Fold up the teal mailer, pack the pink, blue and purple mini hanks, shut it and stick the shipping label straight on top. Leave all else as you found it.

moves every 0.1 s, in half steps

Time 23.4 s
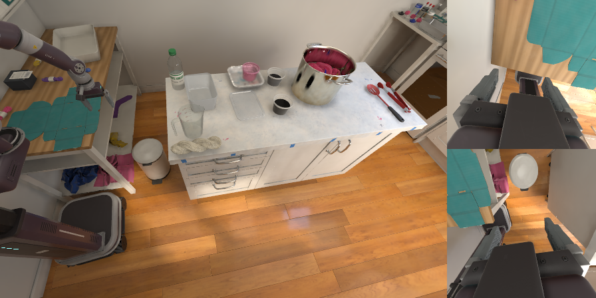C557 R350678422500600499596500528094e329568382 L197678391500600499596500528094e205557363

R499498498 L499498498
R499504498 L499504498
R499516498e500518500 L499518498e500520500
R499532498e499534498 L499534498e501536497
R498538496e498542496 L498538496e500540496
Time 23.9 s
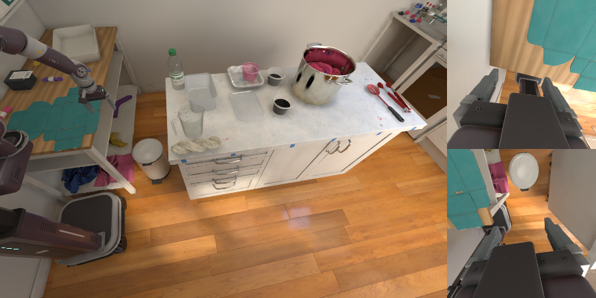C557 R350683422500600499596501528094e329572382 L197683391500600499596500528094e205562363

R501532497e499536498 L498532496e501534497
R501518497e499522498 L499520498e500522500
hold
hold
hold
hold
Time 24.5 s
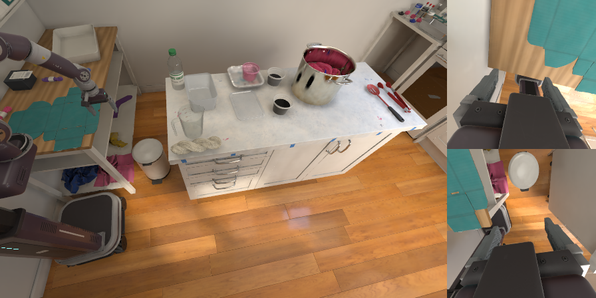C557 R350687422500600499596500528094e329577382 L197687391500600499596500528094e205566363

hold
R454518526500490500496 L548522499500468500483
R412538553500480500492 L597546503500436500465
R397546565500474500500 L614554508502424499500
R396546568503474501497 L617554509502422499483
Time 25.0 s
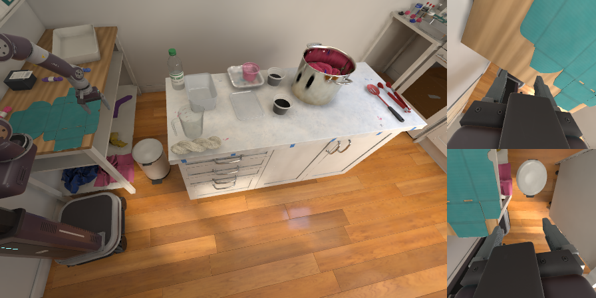C557 R333695433500600499591500541083e323582390 L216697392499600499574501567045e215572370

R395542566503476501500 L615554505502424499500
R394542562503474501496 L616554503503424497482
R394544562503474501500 L616554503503422497500
R395544564503476501496 L614554504503424497485
R394544567503474503500 L615554505503424497500
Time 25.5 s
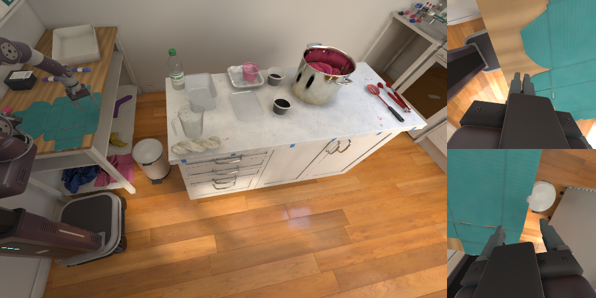C557 R305708451501600499579500561075e308596404 L247712394499600500512500599008e239585377

R394544567503474503496 L613554504500426496492
R395542564503474501500 L587556505500442496500
R396544562503476501500 L557558506503462497500
R416550548503482501500 L528542504503482497500
R442552533503488501500 L508522499501494497500
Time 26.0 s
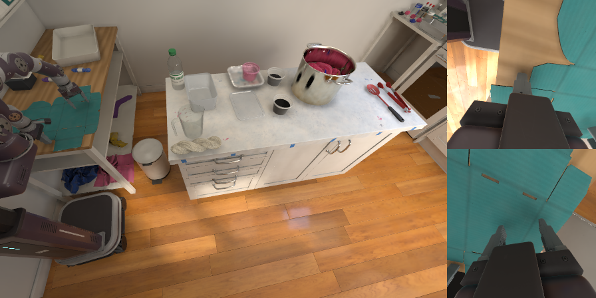C557 R280721467501600499565500576071e293617414 L263726396500600500474500596000e254600379

R470538517 L501514497
R491520504 L501514497
R497514499 L501512497
R498514501
R499510503
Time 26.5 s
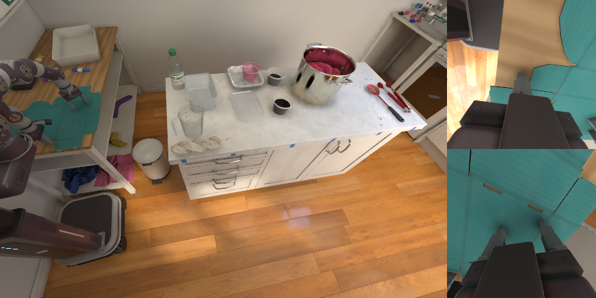C557 R278726468500600500564500577071e291626415 L263726396500600500473500596000e254602379

hold
R500510500
hold
L499512498
R500512500 L499506503
R500514500 L497502508
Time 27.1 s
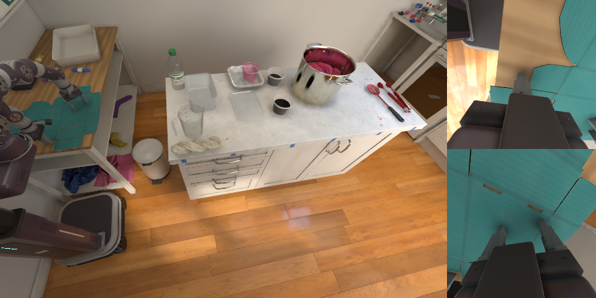C557 R278726468500600500564500577071e291626416 L263726396500600500473500596000e254602379

L494500516
L493498520
L495488515
L498472510
L497456514
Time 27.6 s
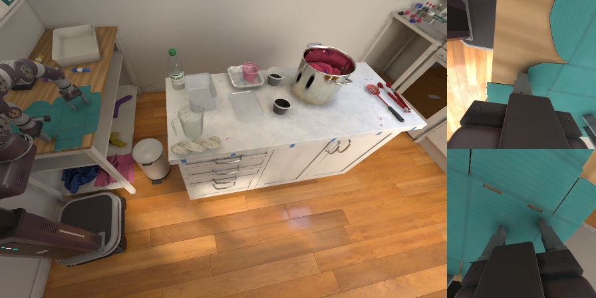C557 R278726469500600500564500577071e291626416 L262724399500600500473500596000e252600380

R501516497 L496452517
L503482492
L509522466
L508542473
L500538496
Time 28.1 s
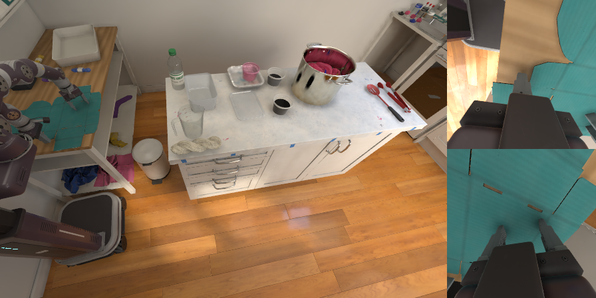C557 R278726469500600500564500577071e291626416 L263724396500600500473500596000e253599378

L497522503
L499506503
hold
hold
hold
L496500510
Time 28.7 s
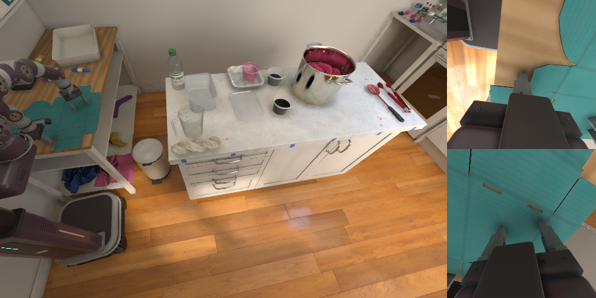C557 R278726469500600500564500577071e291626416 L263726397500600500474500596000e253602379

L492498521
L493484520
L497466514
L495456519
L493454529
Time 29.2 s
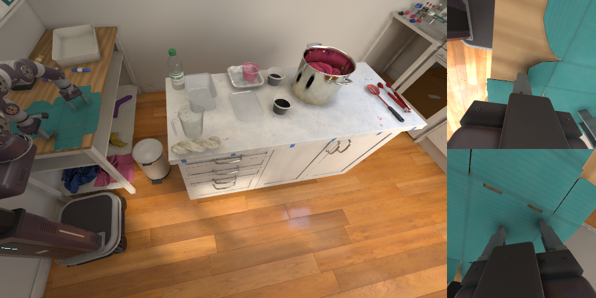C557 R278726469500600500564500577071e291626416 L261720400500600500474500596000e250597380

L489458541
L487464551
L485484563
L483504568
L483514563
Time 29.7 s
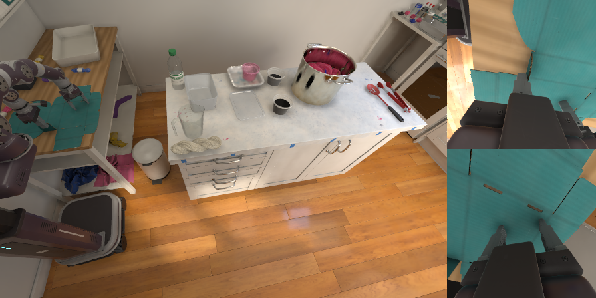C557 R278726469500600500564500577071e291626416 L258714416500600499473501596000e245596382

L484522555
L487532542
L491540530
L494536518
L497528508
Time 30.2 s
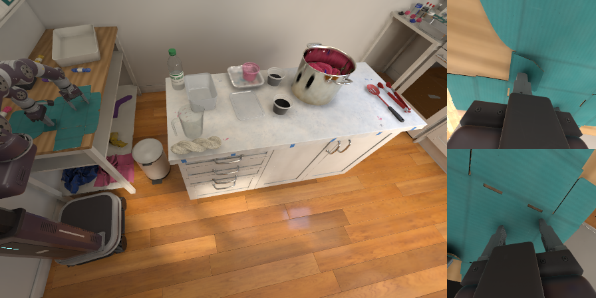C557 R278726469500600500564500577071e291626416 L255723425500600500474500596000e242607388

L499522503
L500516500
L500504500
R501512497 L499484498
R500494496 L500426496
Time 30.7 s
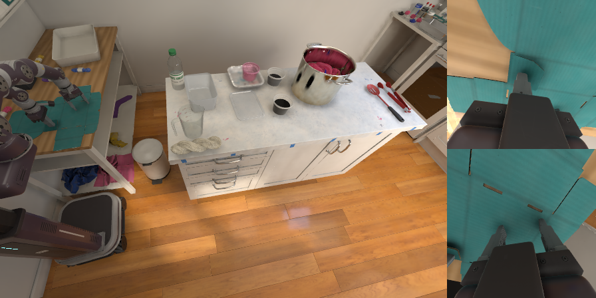C557 R278726469500600500564500577071e291626416 L255722425500600500473500596000e242608388

R505476496500504500464 L502376490500502500528
R526468495502536499500 L506402463
R548472495502568499460 L509460440
R555482496500574500465 L507492456
R548488499500566500500 L502498484
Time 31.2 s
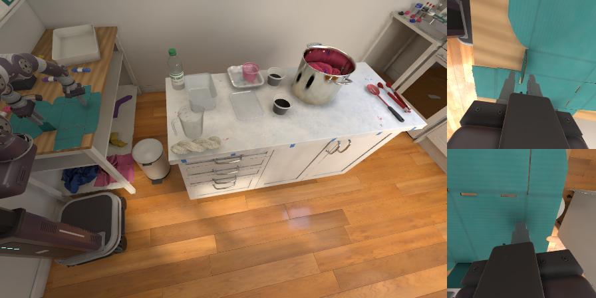C557 R287720468500600500592500540000e296619415 L257706417500600501474499597028e243590381

R532494499500548500500
R516496497500528500500
R507496497
hold
R499498498500500500500
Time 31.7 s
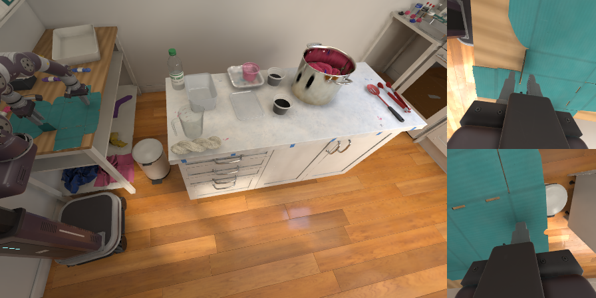C557 R291720468500600500597500523000e299617415 L256706417500600500474500597028e243590381

hold
hold
hold
R498496496 L498498496
R498494494
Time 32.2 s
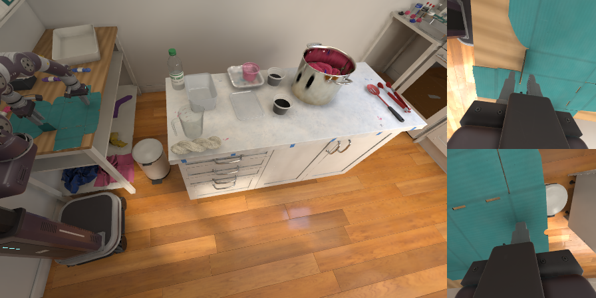C557 R291720469500600500597500523000e299617415 L256706417500600500474500597028e243590381

L498498496
L498498496
hold
hold
L497538499
L495574498500500500494
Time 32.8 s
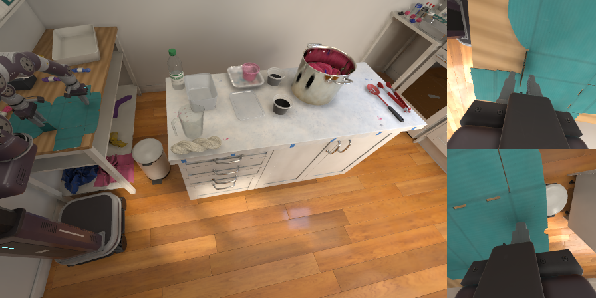C557 R291719468500600500597500523000e299617415 L256712417500600500474500597026e243592382

L495580498
L497566499502500499492
L497540499
L499518498
L499506498
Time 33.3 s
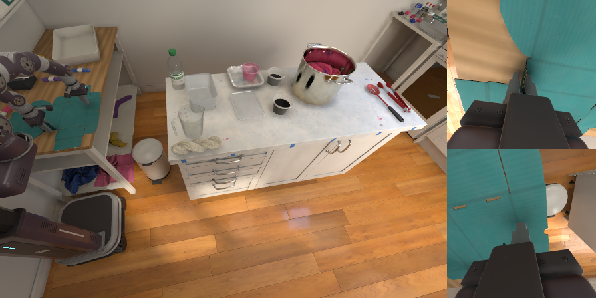C557 R291719468500600500597500523000e299617415 L256724417500600500474500597014e244604386

hold
hold
L499498498500500500486
hold
hold
hold
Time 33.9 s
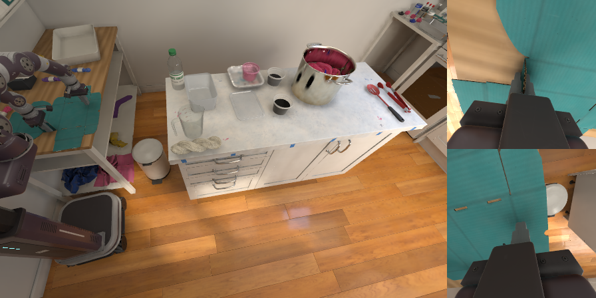C557 R291719468500600500597500523000e299617415 L256724417500600500474500597007e244605386

L497498497500502500500
L493498499500506500500
L487496499500512500500
L480496500500520500500
L475498502500526500500
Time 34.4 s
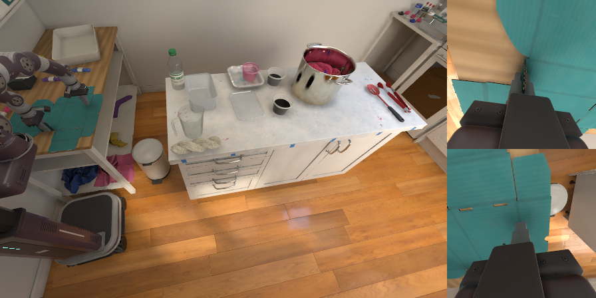C557 R291719468500600500597500523000e299617415 L253724417500600500486500599007e242604386

L470498506500530500500
L468498511503534501500
L469498513503536501500
L469498515500536500500
L469498520500538500500
